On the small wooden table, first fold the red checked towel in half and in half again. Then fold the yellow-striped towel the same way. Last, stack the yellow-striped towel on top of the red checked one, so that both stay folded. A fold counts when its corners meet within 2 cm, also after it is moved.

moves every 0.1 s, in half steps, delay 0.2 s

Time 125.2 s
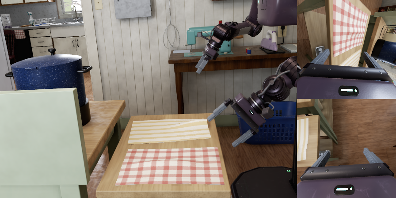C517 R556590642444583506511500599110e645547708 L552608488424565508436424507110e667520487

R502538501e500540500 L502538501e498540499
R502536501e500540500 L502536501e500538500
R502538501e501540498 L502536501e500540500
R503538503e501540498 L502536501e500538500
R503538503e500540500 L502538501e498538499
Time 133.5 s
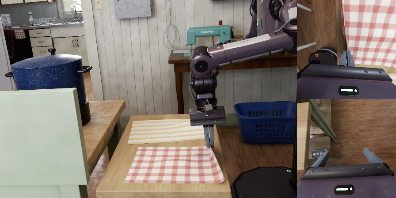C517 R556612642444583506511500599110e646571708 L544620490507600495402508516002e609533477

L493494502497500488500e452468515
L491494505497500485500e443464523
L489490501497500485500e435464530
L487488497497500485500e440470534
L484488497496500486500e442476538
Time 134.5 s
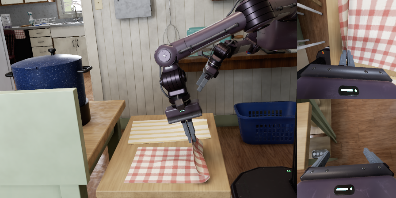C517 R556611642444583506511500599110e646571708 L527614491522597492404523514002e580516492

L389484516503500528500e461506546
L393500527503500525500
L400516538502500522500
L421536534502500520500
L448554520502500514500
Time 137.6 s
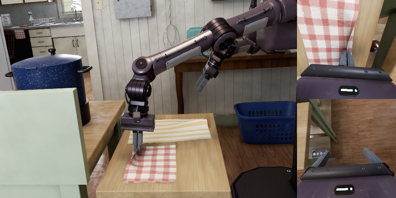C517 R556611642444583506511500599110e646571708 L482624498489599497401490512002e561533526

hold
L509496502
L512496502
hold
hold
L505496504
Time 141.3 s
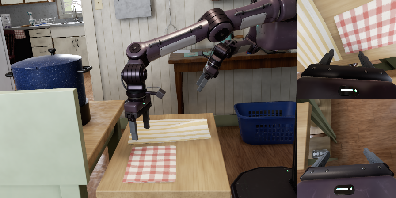C517 R556611642444583506511500599110e646571708 L487612509501600508459507409080e559525528

L512500510505468497500e500502497
L514504514503472497500e502502494
L517512517501480498500e505498481
L519522521e510496472
L519524518e509502479
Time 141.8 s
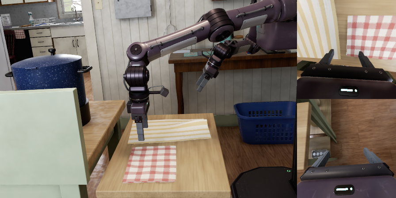C517 R556612642444583506511500599110e646571708 L489614512501599511488511401080e559525526

L512514510e504506495
Le498504506
hold
hold
hold
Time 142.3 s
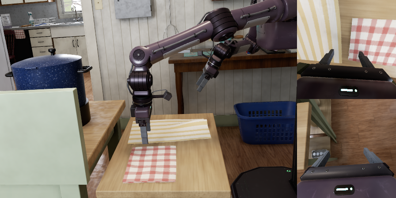C517 R556611642444583506511500599110e646570708 L491618515501599512490512401080e561524521

L499510504500498500500
L497524507501496498500
L498528509
L502524504
L506520499
L508514499500502503500
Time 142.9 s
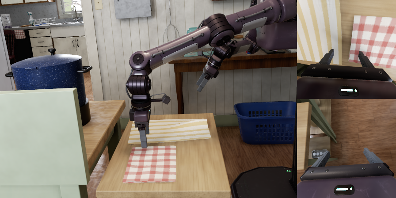C517 R556612642444583506511500599110e645570708 L489623516502599512491512401080e560530529

L519504495500512503500
L536504490500524500500
L547504486501532498500
L552502483501534498500
L556502481501532498500
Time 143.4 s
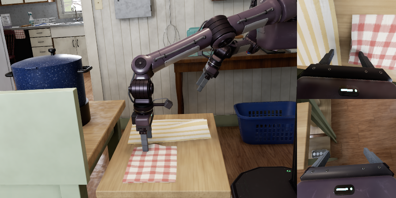C517 R556611643444583506511500599110e646570708 L492625515501599512482512402080e561530525

L557502479501532498500
L559502478501532498500
L562502478501532498500
L563502476501532498500
L564502472500534497500e528482461
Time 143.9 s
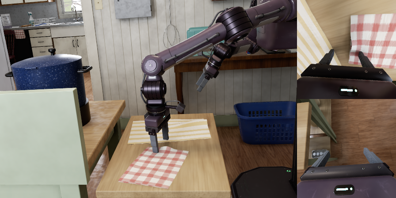C517 R556611642444583506511500599110e646570708 L505625509504599510453511412080e569523505

L564502472500534497500e528480466
L565502470503532497500
L563502469503532497500
L565502467500532497500
L566502468500532497500
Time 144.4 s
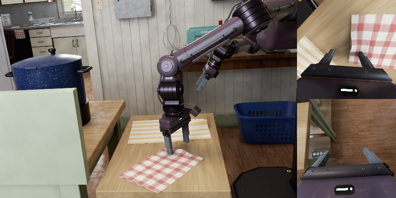C517 R556611642444583506511500599110e646571708 L520625502507599509429511431080e579518492

L566502468500532497500
L563502469500532497500e542504473
L562502468500532497500
L560502466500534497500
L559504468501534498500
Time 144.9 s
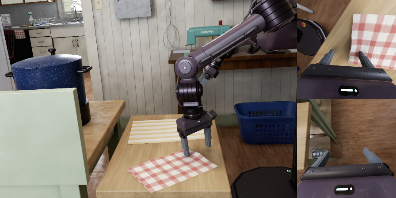C517 R556612642444583506511500599110e646571708 L536625494509599505411511455080e592516483

L555506470499532504500
L555510470496532512500
L552510470496532515500
L549510470497532516500
L542510473499532517500
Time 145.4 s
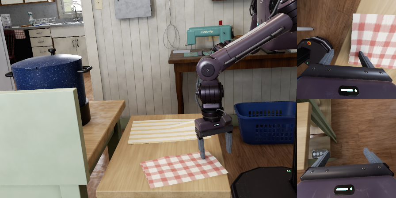C517 R556612642444583506511500599110e646571708 L549626485505600501401505484080e608516475

L538510474501530518500
L533514481501520524500
L528514487502508530490
L518514494502500532500
L501512498502500532479
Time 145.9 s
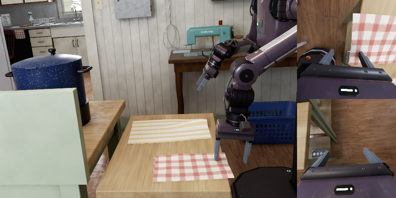C517 R556612642444583506511500599110e646571708 L558628478484599502402484510081e631517471

L492508501503500531500e526490503
L488506503503500531470e510484500
L490506502503500531500e503486500
L496508502502500530485e496490499
L496506502502498530500e483494496
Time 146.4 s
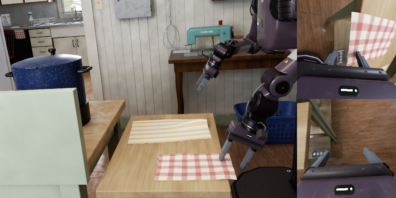C517 R556611642444583506511500599110e646571707 L557630478454589505412454509055e643516472

L499508502503498528489
L494504501503500531500e458504495
L499504502503500528483
L496496502502500517500e467504497
L499496502500500500481
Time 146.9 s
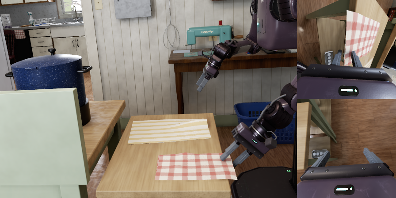C517 R557611642444583506511500599110e646571708 L554630478429570508431428507031e639514472

Re500500500 L496490502e503490500
L496490502500500497500e503490503
L492490501e496494502
L496490502e500492500
L500492503e502492501
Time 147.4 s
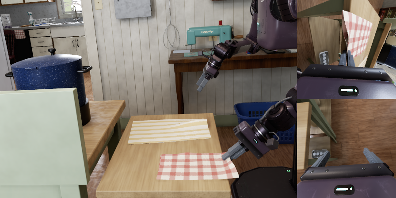C517 R557612642444583506511500599110e646571708 L552627478424564508436423506003e636513472

L500490503e502492501
Le500496500
hold
hold
hold
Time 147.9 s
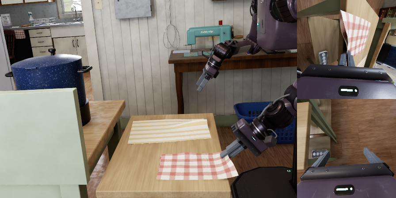C517 R557612642444583506511500599110e646571707 L551625478424564508436423506003e637512472

hold
hold
L500498500
L499498502
L499500502
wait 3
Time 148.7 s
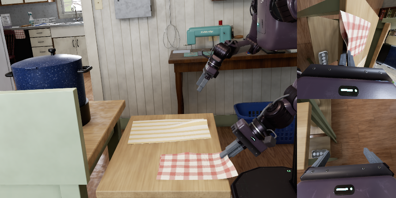C517 R556611642444583506511500599110e646571707 L551625478424564508436423506003e636512472

L499496502499500492500
L499494502498500483500
L499490502496500476500
L497488503495500471500
L496486502495500465500
L494486501494502462500
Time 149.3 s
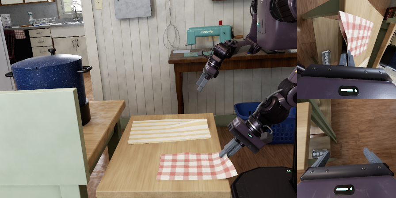C517 R556611642444583506511500599110e646571707 L550624478431572507428431507003e639510472

L496486502494502462500
L496488502494500462500
L496488502494500462500
L494486501494500462500
L494486501494500462500
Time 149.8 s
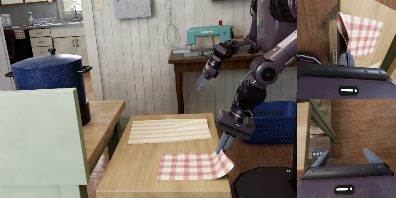C517 R556612642444583506511500599110e646571707 L548621478459591504410459511003e636510472

L493488502494500462500
L493488502496500463500
L492488501496500463500
L492486501494500462500
L489486504494500462500e394520536
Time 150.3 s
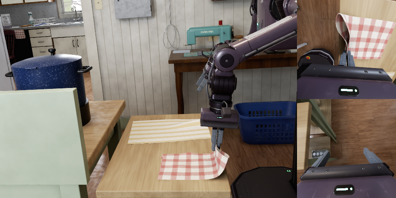C517 R556611642444583506511500599110e646571708 L546617478492600500401492512003e618516473

L491490505496500466500e398500541
L492490504497500472500e405482545
L487484497496500476500e412472552
L468476495495500483500e412470562
Re501504496 L450472496498500490500e414480572
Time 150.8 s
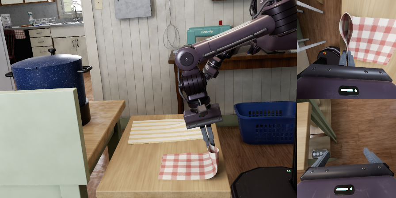C517 R556612642444583506511500599110e646571708 L542615479524597497404524512003e593518482

L439478500e421500573
Re502506494 L433490503499500504500e438516568
L434500506500500513500
L437512511501502518500
L442530515503502525500
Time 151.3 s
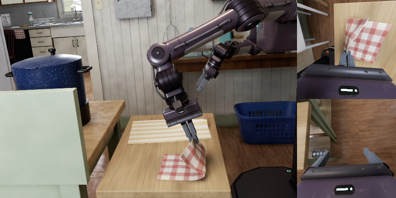C517 R556612642444583506511500599110e646572707 L528610478531595495406531511003e573515499

L447538519503500528500
L460542514503500528500
L472540513504500524500
L481532511503500518500
L487522510500500513500
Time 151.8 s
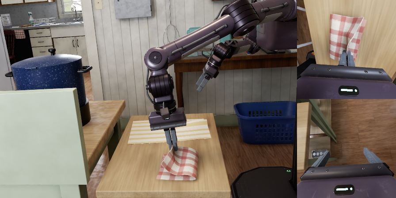C517 R556611642444583506511500599110e646571708 L512618482510599497401510512003e572519500

L495510506499498507500
hold
hold
hold
hold
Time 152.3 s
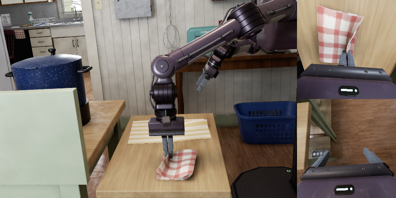C517 R556611642444583506511500599110e646571708 L509624483500600498401500512003e575521497

L502496501500500500537
hold
L499494502
L496494502
L492494504
L489492504
